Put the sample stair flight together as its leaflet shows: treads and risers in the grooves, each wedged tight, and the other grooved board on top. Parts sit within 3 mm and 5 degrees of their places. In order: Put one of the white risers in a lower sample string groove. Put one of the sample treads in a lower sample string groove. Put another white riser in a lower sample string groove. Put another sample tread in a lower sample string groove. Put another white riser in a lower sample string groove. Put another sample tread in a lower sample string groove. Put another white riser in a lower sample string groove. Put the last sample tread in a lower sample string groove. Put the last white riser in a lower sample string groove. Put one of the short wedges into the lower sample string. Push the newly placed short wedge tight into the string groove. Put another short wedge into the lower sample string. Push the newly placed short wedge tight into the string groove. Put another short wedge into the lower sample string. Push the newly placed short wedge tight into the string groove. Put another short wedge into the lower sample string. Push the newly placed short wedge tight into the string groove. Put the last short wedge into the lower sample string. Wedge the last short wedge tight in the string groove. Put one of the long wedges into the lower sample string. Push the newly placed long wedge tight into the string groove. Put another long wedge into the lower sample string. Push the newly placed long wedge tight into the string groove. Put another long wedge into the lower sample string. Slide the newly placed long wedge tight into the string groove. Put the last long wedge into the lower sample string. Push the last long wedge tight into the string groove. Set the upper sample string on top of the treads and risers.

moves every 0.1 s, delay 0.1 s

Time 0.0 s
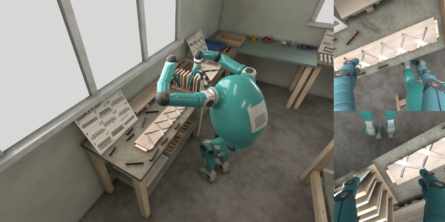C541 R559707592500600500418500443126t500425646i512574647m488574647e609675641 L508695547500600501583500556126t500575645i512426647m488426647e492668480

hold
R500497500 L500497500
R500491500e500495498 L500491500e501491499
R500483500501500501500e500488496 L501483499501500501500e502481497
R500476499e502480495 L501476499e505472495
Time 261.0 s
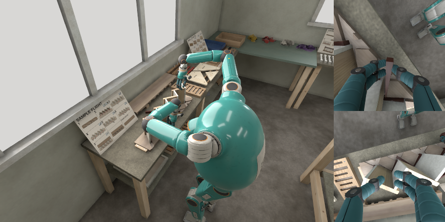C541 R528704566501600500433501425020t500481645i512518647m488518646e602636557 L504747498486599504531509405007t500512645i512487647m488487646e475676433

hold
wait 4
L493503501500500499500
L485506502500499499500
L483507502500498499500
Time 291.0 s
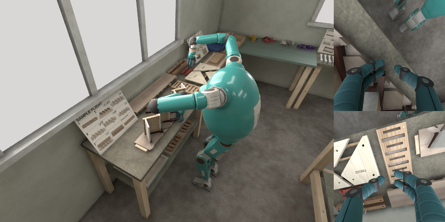C541 R556704654501600500434501425020t500481645i512518647m488518646e629636646 L521754525494600499529501404020t500519645i512481647m488482647e481675469

L483501494
L486501496
L489501496
L491501497
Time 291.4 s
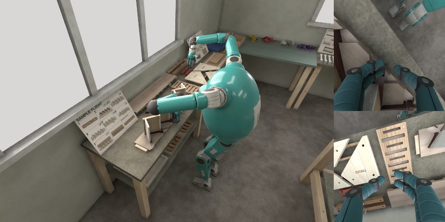C541 R556704654501600500434501425020t500481645i512518647m488518646e629636646 L514754523494600499529501404020t500519645i512481647m488482647e480672464

L493501498
L496500499
hold
Lm500500499
hold
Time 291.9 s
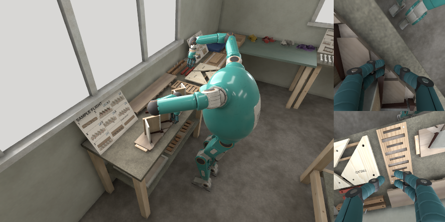C541 R556704654501600500434501425020t500481645i512518647m488518646e629636646 L513754523494600499529501404020t500519645i512481647m488482646e480672463

L499500500t500503500i500498500m500498499
L506499502m500497500
L513496505
L519490507500499500500
L519482507500497500500
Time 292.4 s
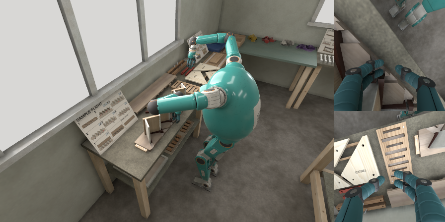C541 R556704654501600500434501425020t500481645i512518647m488518646e629636646 L518752525494600499530501404025t500522645i512480647m488479646e480673467

L512475507500493500500
L505470506500489500500m500500501
L500468505500487500500
L496468506499485500500m500501500
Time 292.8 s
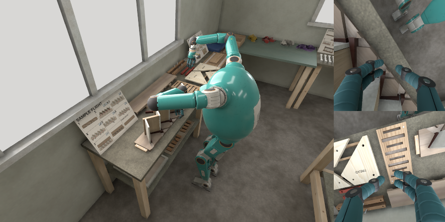C541 R556704654501600500434501425020t500481645i512518647m488518646e629636646 L521740527494600498543501410026t500522645i512480647m488479647e480667471

L495469507499484500500e499478504
L494469507500484500500e499478503
L492469508500483500500
L491472509499482500500
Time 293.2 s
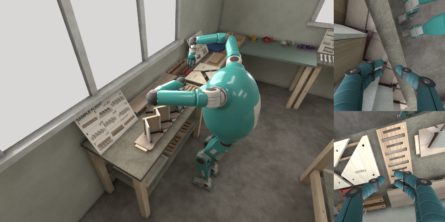C541 R556705654501600500434501425020t500481645i512518647m488518646e629636646 L519727530494600497562501421025t500522645i512480647m488480646e479660472

L489473512500482500500
L487476514500482500500
L486479515499482500500
L485483516499482500500
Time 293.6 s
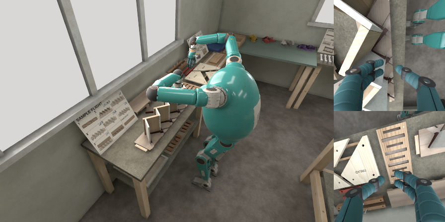C541 R556704654501600500434501425020t500481645i512518647m488518646e629636646 L513715536496600494583500445025t500522645i512480647m488480646e480652474

L484487518500482500500
L482491520500481500500
L480494521499482501500
L479497523499482501500
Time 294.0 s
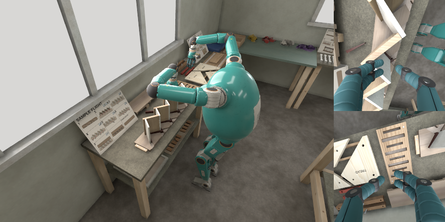C541 R556704654501600500434501425020t500481645i512518647m488518646e629636646 L505710545498600492596500470025t500522645i512480647m488480646e480650480

L479502524500483500500
L479505523500484500500
L479507522500484501500
L478509521500483501500
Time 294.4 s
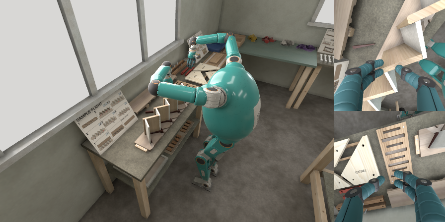C541 R556704654501600500434501425020t500481645i512518647m488518646e629636646 L496712555501600491600499496025t500522645i512480647m488480646e482652487

L477512520500483501500
L477513517500482501500
L477515514500482500500
L478516511500482500500
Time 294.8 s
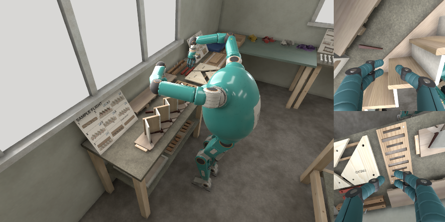C541 R556704654501600500434501425020t500481645i512518647m488518646e629636646 L487716563503600491598499521025t500522645i512480647m488480646e483655493

L480518507500482501500
L480519504500482501500
L481520501500482500500
L481521498500481500500
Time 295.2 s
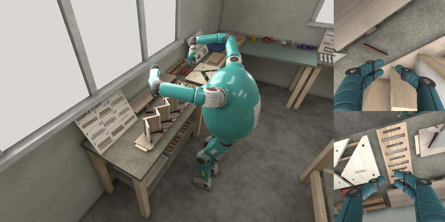C541 R556704654501600500434501425020t500481645i512518647m488518646e629636646 L477726565506599492586499550025t500522645i512480647m488480646e485661497

L482523495500482501500
L483525492500482501500
L484525490500482500500
L484525488500482500500
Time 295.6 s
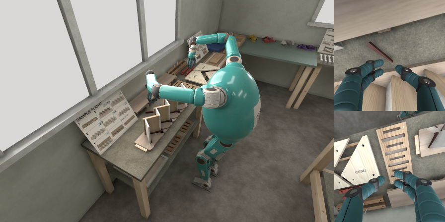C541 R556704654501600500434501425020t500481645i512518647m488518646e629636646 L469736562508599493569499573025t500522645i512480647m488480646e485667496

L485523487499482500500
L486522488499481500500
L487520490500481501500
L488517491500482501500
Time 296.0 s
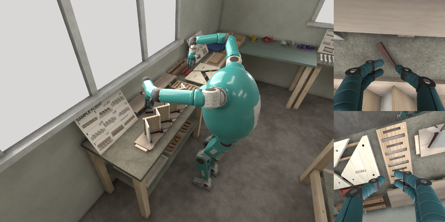C541 R556704654501600500434501425020t500481645i512518647m488518646e629636646 L463745558510599495548500588025t500522645i512480647m488480646e485671494

L488514492500482500500
L490510494500482500500
L492506497500482500500
L493501499500482500500
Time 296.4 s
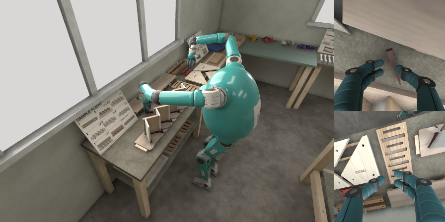C541 R556704654501600500434501425020t500481645i512518647m488518646e629636646 L458751555512599498519500598025t500522645i512480647m488480646e485675492

L496494503500481500500
L498489505500482500500
L500492506500486500500
L502499505500490500500
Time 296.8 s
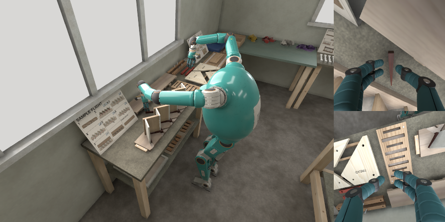C541 R556704654501600500434501425020t500481645i512518647m488518646e629636646 L457748556512599501494500600025t500522645i512480647m488480646e485674492

L501502503500495500500
L500501501
hold
hold
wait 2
